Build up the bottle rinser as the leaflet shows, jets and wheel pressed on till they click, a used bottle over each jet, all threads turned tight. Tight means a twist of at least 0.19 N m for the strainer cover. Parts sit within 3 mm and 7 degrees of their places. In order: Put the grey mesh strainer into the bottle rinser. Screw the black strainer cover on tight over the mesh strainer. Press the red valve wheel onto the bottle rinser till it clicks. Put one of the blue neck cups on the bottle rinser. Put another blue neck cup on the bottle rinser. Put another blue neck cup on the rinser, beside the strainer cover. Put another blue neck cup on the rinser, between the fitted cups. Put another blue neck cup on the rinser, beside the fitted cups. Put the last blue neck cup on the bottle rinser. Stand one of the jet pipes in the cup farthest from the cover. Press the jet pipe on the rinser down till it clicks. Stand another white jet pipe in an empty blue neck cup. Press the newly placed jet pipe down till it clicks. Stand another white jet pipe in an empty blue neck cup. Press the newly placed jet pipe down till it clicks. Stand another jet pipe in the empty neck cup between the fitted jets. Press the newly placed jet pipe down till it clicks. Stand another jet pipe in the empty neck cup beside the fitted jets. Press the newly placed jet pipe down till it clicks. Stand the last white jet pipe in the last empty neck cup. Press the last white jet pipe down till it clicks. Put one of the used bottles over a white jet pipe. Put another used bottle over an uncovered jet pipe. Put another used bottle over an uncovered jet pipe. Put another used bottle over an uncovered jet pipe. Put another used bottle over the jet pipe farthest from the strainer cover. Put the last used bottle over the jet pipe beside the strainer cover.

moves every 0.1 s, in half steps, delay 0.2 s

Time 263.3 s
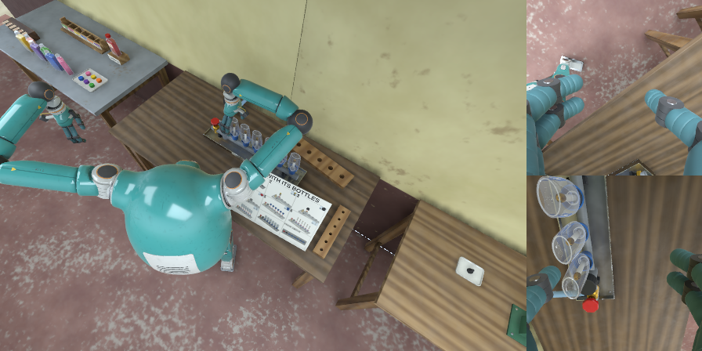C561 R473727440500600500443500418100t500441645i512558646m488558647e538683407 L307727423500600500478500598056t500537645i512464647m488464647e289680351

done
